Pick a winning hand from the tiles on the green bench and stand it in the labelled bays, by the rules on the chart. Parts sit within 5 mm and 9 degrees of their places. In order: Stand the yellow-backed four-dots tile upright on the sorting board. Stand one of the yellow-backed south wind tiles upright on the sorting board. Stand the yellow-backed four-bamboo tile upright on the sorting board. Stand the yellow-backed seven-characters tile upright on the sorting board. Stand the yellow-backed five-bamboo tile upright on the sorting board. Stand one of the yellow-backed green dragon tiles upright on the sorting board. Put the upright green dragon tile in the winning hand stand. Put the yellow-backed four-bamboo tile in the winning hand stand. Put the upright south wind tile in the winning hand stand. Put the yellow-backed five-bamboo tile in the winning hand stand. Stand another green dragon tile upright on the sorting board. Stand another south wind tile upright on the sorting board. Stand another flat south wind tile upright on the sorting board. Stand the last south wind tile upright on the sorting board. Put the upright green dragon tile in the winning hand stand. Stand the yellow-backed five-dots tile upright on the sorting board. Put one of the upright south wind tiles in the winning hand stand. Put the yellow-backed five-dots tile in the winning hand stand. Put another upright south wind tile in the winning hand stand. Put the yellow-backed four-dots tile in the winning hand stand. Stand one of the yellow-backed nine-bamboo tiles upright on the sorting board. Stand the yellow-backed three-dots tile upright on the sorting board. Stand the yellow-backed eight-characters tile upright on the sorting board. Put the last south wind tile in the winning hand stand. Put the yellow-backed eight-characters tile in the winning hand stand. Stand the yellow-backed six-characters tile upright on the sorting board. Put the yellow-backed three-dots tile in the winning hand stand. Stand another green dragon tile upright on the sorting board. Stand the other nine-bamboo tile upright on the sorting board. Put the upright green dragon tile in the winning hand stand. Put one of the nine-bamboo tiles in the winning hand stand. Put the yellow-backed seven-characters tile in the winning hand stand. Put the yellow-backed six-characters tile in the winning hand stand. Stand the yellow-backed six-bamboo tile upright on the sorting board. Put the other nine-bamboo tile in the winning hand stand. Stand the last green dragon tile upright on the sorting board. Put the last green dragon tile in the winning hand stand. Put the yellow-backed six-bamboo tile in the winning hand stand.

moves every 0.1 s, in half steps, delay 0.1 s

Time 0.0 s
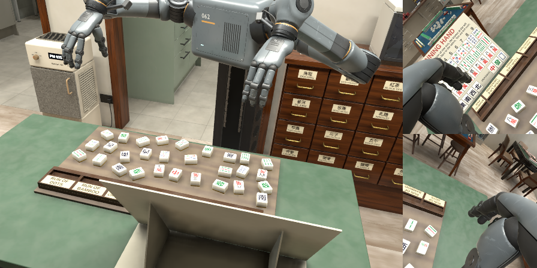C532 R422592498500600501445501416096t517487622i529606624m506607625r482607621e411575599 L543588446499600500555501584096t517513622i529394623m506393625r482393621e628588497

hold
B503500506
B510500521
L501500497 B518501540
R501504491 L501504493 B523501553
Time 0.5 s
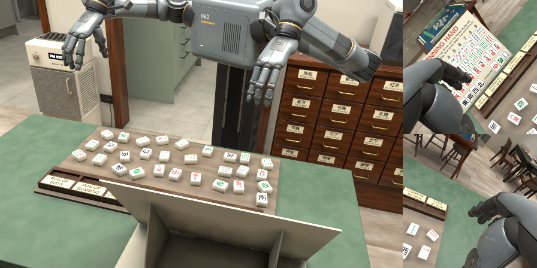C532 R424592492500600500449500414096t517487622i529606624m506607625r482607621e410575594 L547588445499600499551501586096t517513622i529394623m506393625r482393621e629588497

R505502490 L504506492 B524501553
B521501544
B514500528
R496498509
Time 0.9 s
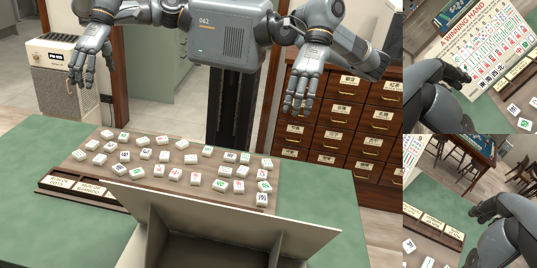C532 R437592465500600501462501407096t517487622i529606623m506607625r482607621e407575565 L565589437499600500538500593096t517513622i529394623m506393625r482393621e638588504

R494498509 L495494507
L495496505
hold
hold
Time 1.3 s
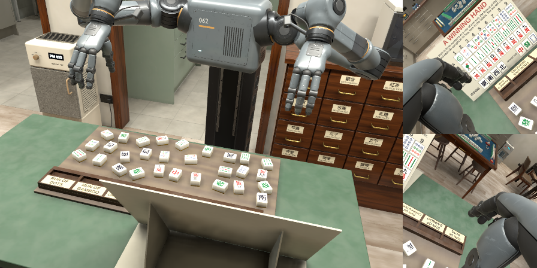C532 R436592466500600501462501407096t517487622i529606623m506607625r482607621e407574562 L565588438499600499538501593096t517513622i529394623m506393625r482393621e639588504

hold
hold
hold
hold
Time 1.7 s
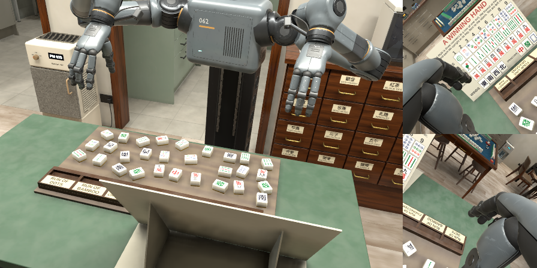C532 R436592465500600501462501407096t517487622i529606623m506607625r482607621e407575562 L565588437499600500538501593096t517513622i529394623m506393625r482393621e639588504

hold
hold
Lm500513500r500505501
Lm500539491r502527499
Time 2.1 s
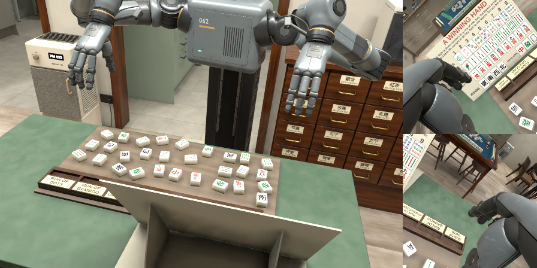C532 R436592465500600501462501407096t517487622i529606623m506607625r482607621e407575562 L565588437499600500538501593096t517513622i529394623m506393625r482393621e639588504

Li500501500m500556469r505559479
Lm500547455r504559453
Lm500524461r502536449
Lr500509467
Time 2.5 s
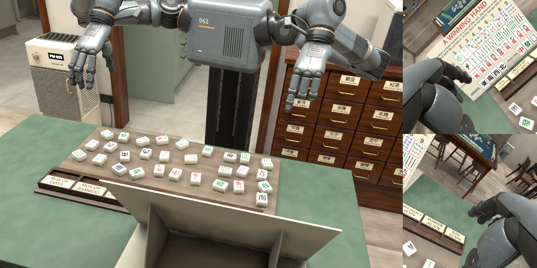C532 R436592465500600501462501407096t517487622i529606623m506607625r482607621e407575562 L565588437499600500538501593072t517513622i529395624m506454588r487457589e639588504

Lm500501493r500500489
Lr500500496
hold
Rm500487500r500495501 Lr500500499
Rm500461491r502473499
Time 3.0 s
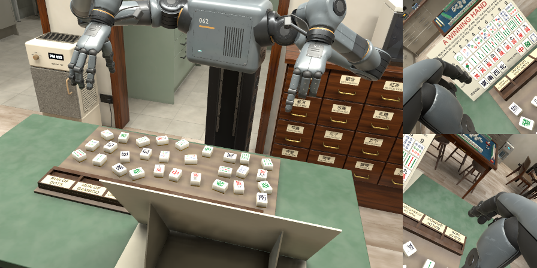C532 R436592465500600501462501407096t517487622i529606623m506607625r482607621e407575562 L565588437499600500538501593071t517513622i529395624m506456575r487460567e639588504

Ri500499500m500444469r505441478
Rm500453455r504441453
Rm500476461r502465449
Rr500491467
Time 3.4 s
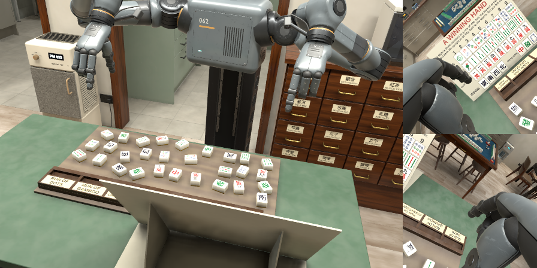C532 R436592465500600501462501407074t517487622i529605624m506550596r487549600e407575562 L565588437499600500538501593071t517513622i529395624m506456575r487460567e639588504

Rr500499491
Rm500500498r500500497
hold
R506502501499500496500
R516506501498500490500
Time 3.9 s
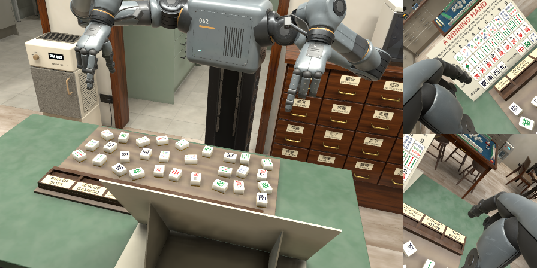C532 R436592465500600501462501407071t517487622i529605624m506544575r487540568e407575562 L565588437499600500538501593071t517513622i529395624m506456575r487460567e639588504

R528508498498498482500
R540510497498498474500
R551514501497498466500e499516506
R564512502497500458500e499518506
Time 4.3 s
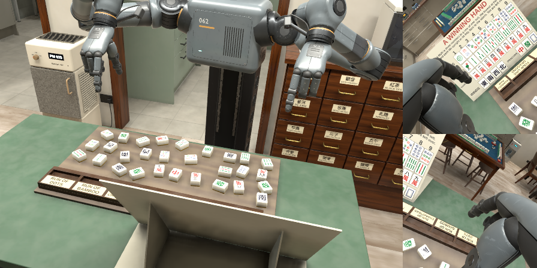C532 R443594465513599500463505407071t517487622i529605624m506544575r487540567e407577562 L565588437499600500538501593071t517513622i529395624m506456575r487460567e639588504

R573506505497502449500e500528508
R581498507499502439500e502536508
R584486510501504430500e501540514
R581474513505510421500e503542514
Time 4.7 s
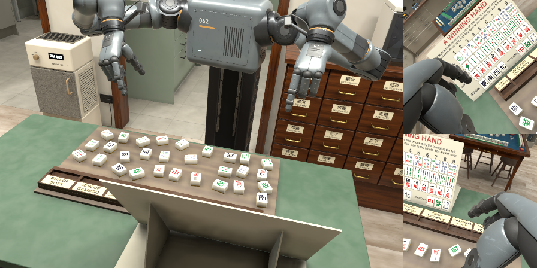C532 R460595466549587498466516407071t517487622i529605624m506544575r487540567e407583564 L565588437499600500538501593071t517513622i529395624m506456575r487460567e639588504

R572458513510512412500e504544518
R560444512514516405500e505550523
R539430510521520397500e508554527
R513422505527520390500e511556530
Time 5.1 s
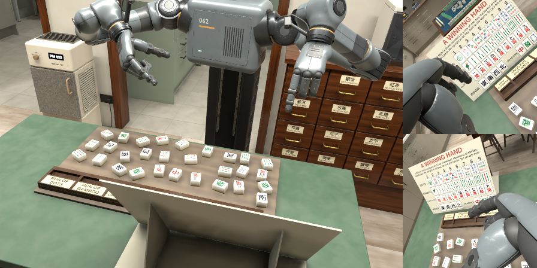C532 R478584468591540495476542412071t517487622i529605624m506544575r487540567e408592567 L565588437499600500538501593071t517513622i529395624m506456575r487460567e639588504

R482418500534522384500e512556536
R447424491542524380500e515558540
R415438484547524375500e519558541
R399448485541520378500e521554540
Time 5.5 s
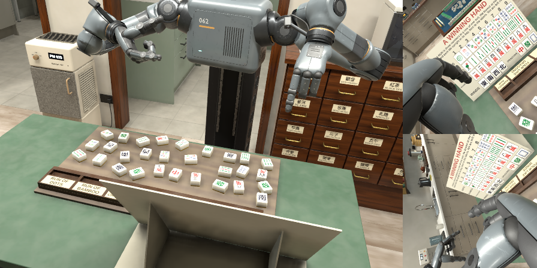C532 R475564467589461477512569429071t517487622i529605624m506544575r487540567e410604575 L565588437499600500538501593071t517513622i529395624m506456575r487460567e639588504

R407444494528514392500e521544530
R418444497520508404500e518536519
R421462495521506409500e519534514
R422490490526506412500e519534514
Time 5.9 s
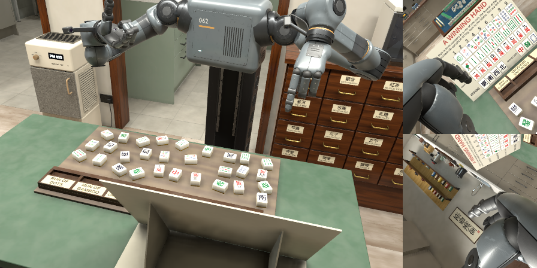C532 R452550464532417454560555442071t517487622i529605624m506544575r487540567e414613582 L565588438499600500538501593071t517513622i529395624m506456575r487460567e639588504

R425516486533502415500e521532514
R437542483538498420500e521532514
R455560483541494424500e522530516
R476576485544490427500e522528516
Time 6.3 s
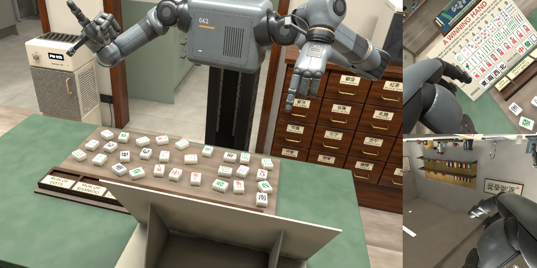C532 R434553460479428434584521451071t517487622i529605624m506544575r487540567e418619585 L565588437499600500538501593071t517513622i529395624m506456575r487460567e639588504

R481592488549490434500e518524519
R455614489559498440500e511514524
R441630501566504447500e506504527
R444632516567504453500e502500530
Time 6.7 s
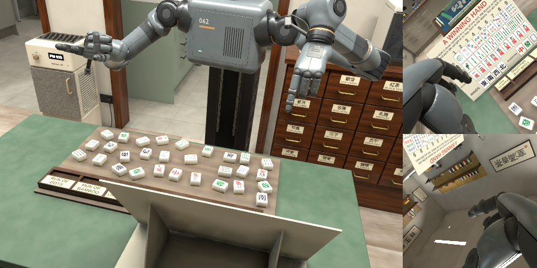C532 R426575457457475413590493458071t517487622i529605623m506544575r487540567e421624589 L565588437499600500538501593071t517513622i529395624m506456575r487460567e639588504

R460622531564502455500e502500528
R474610542559500461500e502498526
R484596549554498466500e501496524
R493582553549496469500e500496520
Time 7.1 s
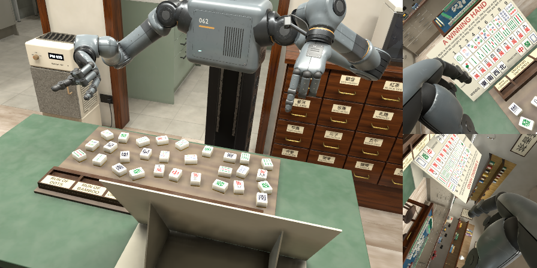C532 R417605463457532416586485451071t517487622i529605623m506544575r487540567e422624596 L565588437499600500538501593071t517513622i529395624m506456575r487460567e639588504

R501568553543496472500e498494519
R507556552538494475500e498494517
R508542547532494479500e499494513
R509534543527494482500e500496510
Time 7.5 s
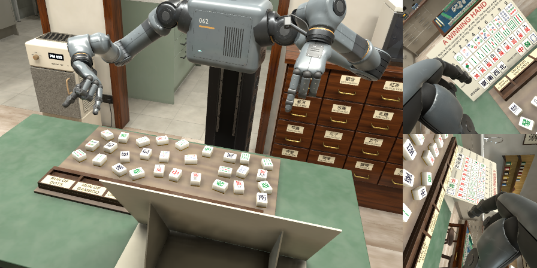C532 R417622475471566431584483449071t517487622i529605623m506544575r487540567e422623601 L565588438499600500538501593071t517513622i529395624m506456575r487460567e639588504

R508524535522494487500e500496508
R506518527516496490500
R506512517510498492500
R504506509507498494500
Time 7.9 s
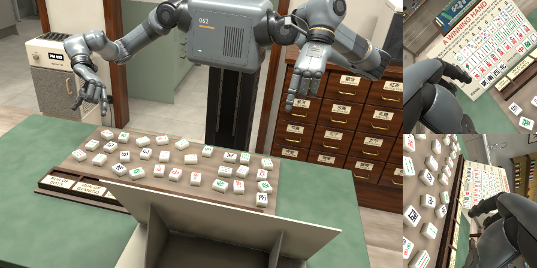C532 R420628484481579442584483449071t517487622i529605623m506544575r487540567e423622603 L565588437499600500538501593071t517513622i529395624m506456575r487460567e639588504

hold
hold
Rt500501500i500497501 L500508500t500499500i500503501
R500502500t500506502i499488502 L498518498t500494502i499512502
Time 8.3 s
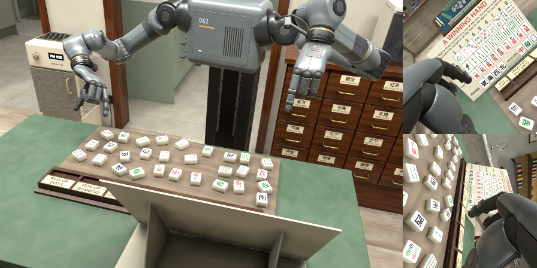C532 R420629485484581444584482450071t517487622i529605623m506544575r487540567e422622604 L565588437499600500538501593071t517513622i529395624m506456575r487460567e639588504

R500506500t500512502i498484502 L495532497t500488502i498516501
R500508498t500514501i499487500 L495546497500502500500t500486501i499513500
R500510498t500511500i499490500 L495560495500508502500t500489500i499510500
R502512500t500509499i499490499 L492568492500518502500t500491499i499511500
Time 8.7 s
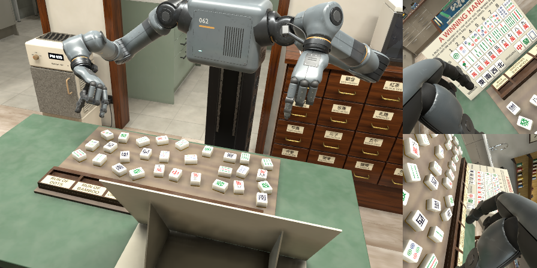C532 R420630485484581444584482450052t517498624i527590625m506544575r487540567e423622604 L564595437499600500538501592052t517502624i527411625m506456575r487460567e639591505

R502516500500500502500t500511500i499488500 L490570490500528502500t500489500i499512500
R500518498t500513500i500496500 L489570488500534502500t500487500i500504500
R500522498i500496500 L487570486500536502500t500499500i500501500
R500526500t500502500i500496500m500500499r500500499 L483572487498538500500t500497500i500505500m500500499r500500499
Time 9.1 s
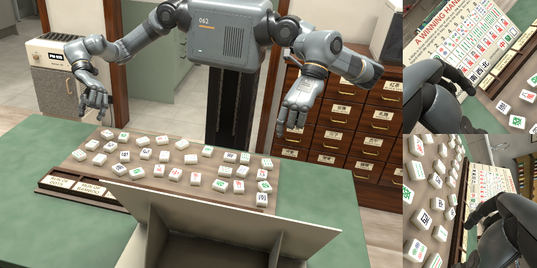C532 R420634485483581444585483450033t517511624i526578625m506544575r487540567e423623604 L562610435498600500555501583033t517489624i526422625m506456575r487460567e639599509

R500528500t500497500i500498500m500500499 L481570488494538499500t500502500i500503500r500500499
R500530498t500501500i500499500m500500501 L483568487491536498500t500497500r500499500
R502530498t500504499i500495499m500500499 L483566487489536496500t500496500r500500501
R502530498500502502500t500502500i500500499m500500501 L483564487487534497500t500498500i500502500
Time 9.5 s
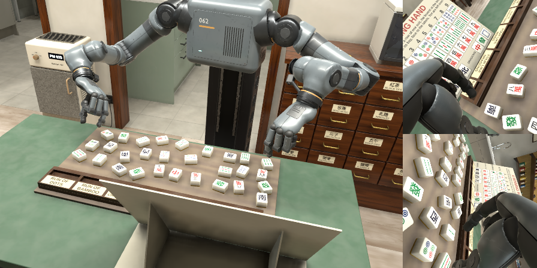C532 R420640484483581444585483450030t517513624i526576625m506544574r487540566e425624605 L558626432499600497577502564031t517488624i526425625m506456574r487460566e637604510

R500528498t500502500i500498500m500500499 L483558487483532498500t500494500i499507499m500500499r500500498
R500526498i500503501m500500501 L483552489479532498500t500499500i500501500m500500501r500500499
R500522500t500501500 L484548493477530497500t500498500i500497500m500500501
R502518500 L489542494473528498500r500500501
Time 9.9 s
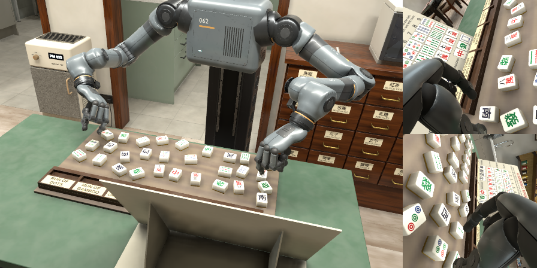C532 R420646484482581444584484449026t517517624i526574625m506544575r487540566e426626605 L554639428500599485591507542024t517483624i526429625m506456574r487460566e635608510

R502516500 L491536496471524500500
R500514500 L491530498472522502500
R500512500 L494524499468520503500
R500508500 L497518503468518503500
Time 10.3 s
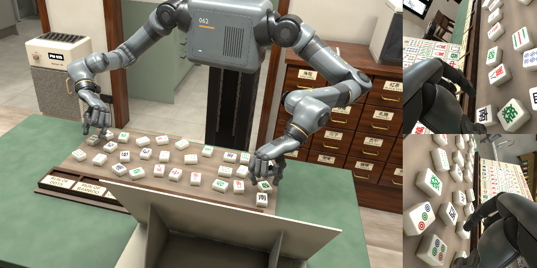C532 R420650484482581444584484449026t517517623i526575625m506544575r487540566e427627605 L552647426496594465597512521026t517483624i526424625m506456575r487460567e635612514

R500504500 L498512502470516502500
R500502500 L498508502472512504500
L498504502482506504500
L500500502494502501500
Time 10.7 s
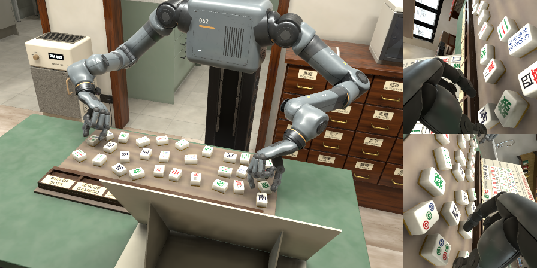C532 R420651484482581444584484449026t517517623i526575625m506544575r487540566e428627605 L551650426488583445598518506026t517483624i526424625m506456575r487460567e637614520

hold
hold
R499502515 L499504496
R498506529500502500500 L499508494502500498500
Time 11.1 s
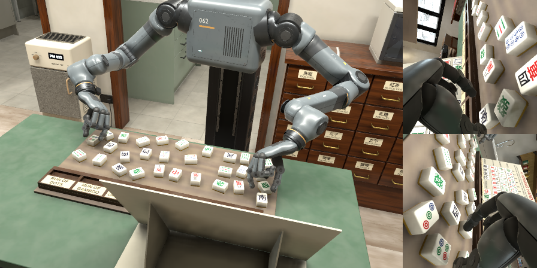C532 R420651484482581444584484449026t517517623i526575625m506544575r487540566e428627605 L551650426487581443598518505026t517483624i526424625m506456575r487460567e638614521

R497508535500504500500 L499508496
R497506531500504500500 L501506496500500498500
R500504518 L502502498500500498500
hold
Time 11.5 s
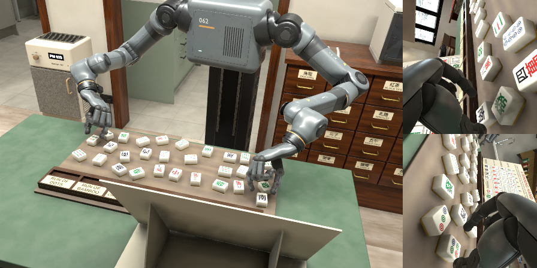C532 R420653491481581445583484447026t517517623i526575625m506544575r487540566e430627612 L551652425489582443598517505026t517483624i526424625m506456575r487460567e637615520

R500500500
hold
R500502500t500503500i500496500 L500502500t500497500i500503500
R500512500502500500500t500508500i499491500 L500512500t500491500i499508500
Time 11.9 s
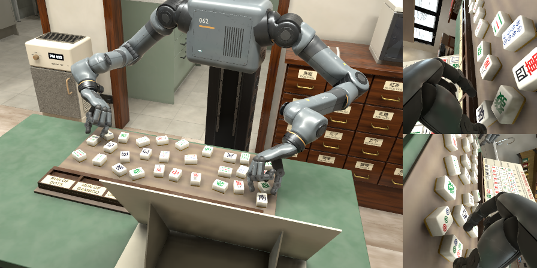C532 R420653491481581445583484447026t517517623i526575625m506544575r487540566e430627613 L551652425489582443599516505026t517483624i526424625m506456575r487460567e637615520

R500524500t500502500i500496500 L500524500t500495500i500507500
R498524500t500506500i500495499m500500499r500500499 L500524498t500495499i500504499m500500499r500500499
R498518500t500501500i500496500r500500501 L500518500t500499500i500502500m500500499r500501500
R500510500t500504500i500495500r500500501 L500508500t500497500i500504500m500500499r500500501
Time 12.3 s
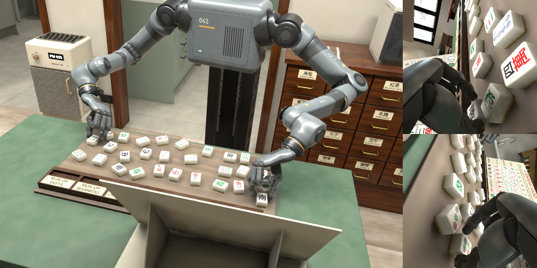C532 R420657491481582446583484447017t517523624i525568625m506544575r487540566e431627612 L551656425489582443599516505015t517476623i525432624m506456575r487460566e636616520

Rt500504500 Lt500497500m500500501r500500501
Rt500501500i500499500m500500501 L500500500t500496500i500504500m500500501
Rt500504499i499494498m500500499r500500499 Lt500496499i500504499m500500499r500500499
Rt501509498i499489497m500500497r500500497 L500502500t500491498i499508497m500500497r500500497
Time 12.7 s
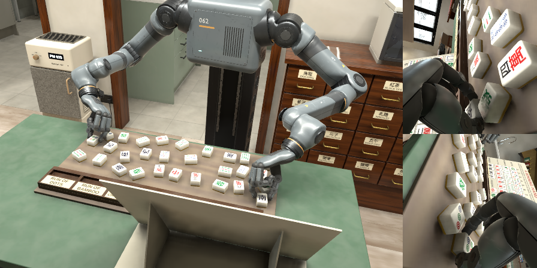C532 R420658491481582446583484447014t517524624i525566625m506544575r487540567e431627612 L551657425489582443599516505013t517475624i525433625m506456575r487460567e636616520

R500500500502502500500t501513497i499486496 L500500500500498500500t501487497i499512496
R500486500505504497500m500500497r500500497 L500486500506496499500m500500497r500500497
R500472498511506495500t502514497i499487496m500500497r500500497 L498472498514494497500t503487497i499512497m500500497r500500497
R499466496519508492500m500500497r500500497 L497466497522492497500m500500497r500500497
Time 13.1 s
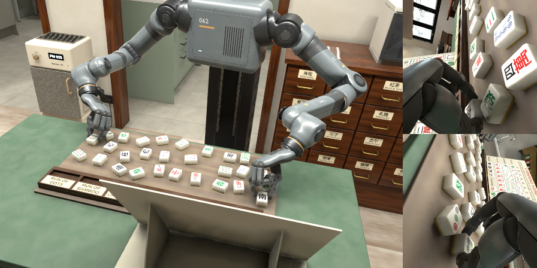C532 R420656491481584449582484444012t516525623i525564625m506544571r487540564e431627612 L551655425491584446599516507011t516473623i525435624m506456571r487460564e636616520

R499470494528512488500m500500497r500500497 L499468496530488498500m500500497r500500497
R498480492530514485500 L499480494533486499500
R498492492529514483500t503514497m500500497r500500497 L499492494534484499500m500500497r500500497
R498498492529514483500e480494457 L497498497534484499500
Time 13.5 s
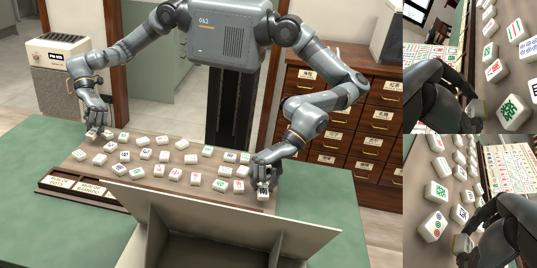C532 R420651491486594468575489435012t516525623i525564625m506544568r487540560e424623606 L551650425496594465597512520011t516473623i525435625m506456568r487460560e634613513

R496498493529514481500 L497498497533486501500m500500497r500499498
R498498492529514481500t503513497i499488496m500501498r500501499 L497500497533486501500
R498498492529514481500 L497500497533486503500
R498500492526514480500 L497500497533486503500m500499498r500499499
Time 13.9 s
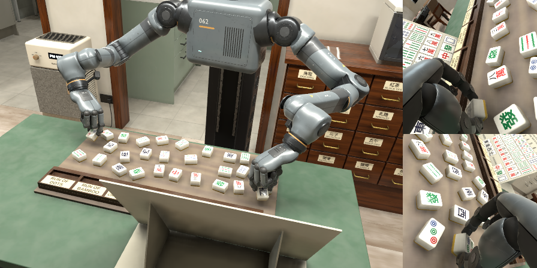C532 R420651490497600491566495425012t516525624i525564625m506545565r487541558e420621596 L550650425498600490594505533011t516473623i525435625m506456565r487459558e630612505

R496500493526514480500t503512497m500500499r500501499 L496500499534486505500
R496502493526514480500 L496500499534486505500
R496502493524514478500 L498502498532486505500
R496502493524514478500 L498502498532486507500
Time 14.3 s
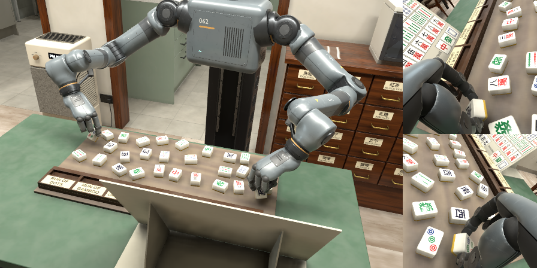C532 R419652489513599511557502418013t516525623i525564625m506545564r487542557e418619587 L549651425494599516590499543012t516473623i525435625m506455563r487458557e625612500

R496502493524514478500t503514497r500501499 L498502500532486507500
R498502492524514476500 L500502498531486510500
R497502495523514475500 L500502498531486510500
R495502495521514475500 L500504500533486509500
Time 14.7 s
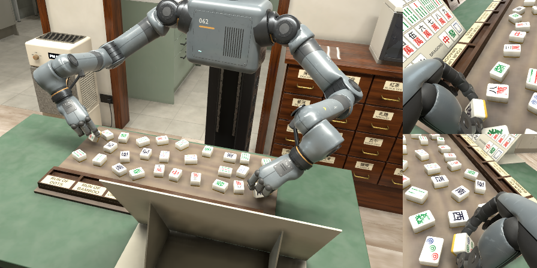C532 R419652488532591527549508413012t516525623i525564625m506545564r486543556e417618579 L548651426484591539585493552012t516473623i525435625m506455563r487458557e621612496

R497504495521514475500 L500502500531486512500
R497506497521514475500 L500504500532484514500
R496506499521514475500 L502506498532484514500
R496506499519514473500 L502508498530486514500
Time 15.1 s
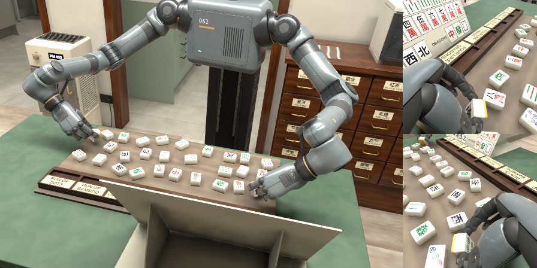C532 R419653487552577536542514410012t516525623i525564625m506545564r486543556e418617572 L548652426471577557580487559012t516473623i525435625m506455563r487458557e617614494

R496508499517514474500 L502508500528488514500
R498506498515512476500 L502506502525488513500
R498506500512510481500 L502506502519490510500
R498508500506506490500 L502510500510494506500
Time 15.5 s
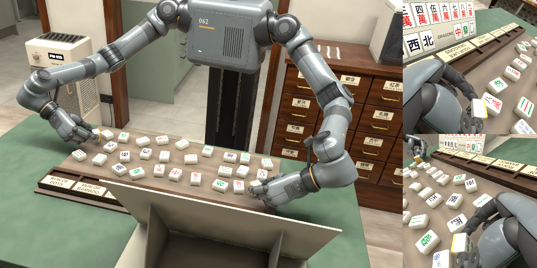C532 R419654487569561539536518408012t516525623i525564625m506545564r486543556e419617567 L548653427458560568576482563012t516473623i525435625m506455563r487458557e614616494

R500512500 L500512500
R500512500 L500510500
R500510500 L500508500
Lt504488497r500499499
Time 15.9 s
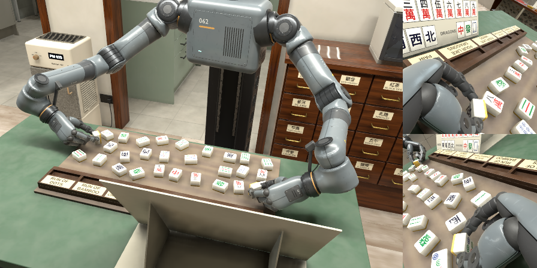C532 R419656487571558539535519408012t516525623i525564625m506545564r486543556e420617566 L548655427456558569575482564012t516473623i525435625m506455563r487458557e613617494

L500502500
hold
hold
hold
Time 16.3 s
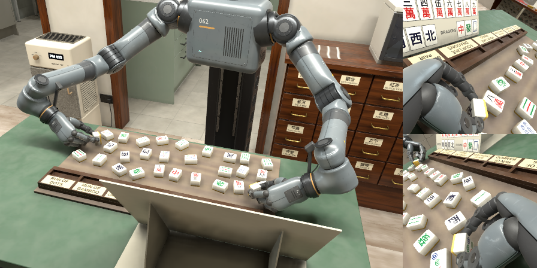C532 R419656487571558539535519408012t516525623i525564625m506545564r486543556e420617566 L548655427456558569575482564012t517473623i525434625m506455563r486457556e613617494

hold
R500500502t502507499i499493498 Lt501494499i499506499
R500502502t500499500i500499500 L500502502t499500500i500501500
R500500500i500501500 Lt500501500i500499500
Rt500499500i500502500 L500500500t500502500i500499500
